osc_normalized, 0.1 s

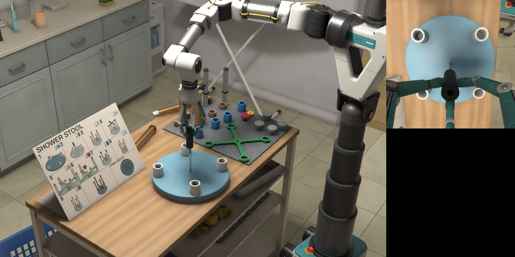R 504 -403 226, 0 0 -100, 34 94 0, 20, tips 0 -17 198, 13 8 198, -15 8 199. Base. Camera 1700 923 1383, -57 -62 -54, -74 67 0

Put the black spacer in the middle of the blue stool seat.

[-0.005, 0.000, 0.001, 0.000, 0.000, 0.000, 0.94, 0.000, 0.000, 0.000, 0.000, 0.000, 0.000, 0.000, 0.000, 0.000, 0.000, 0.000, 0.000]
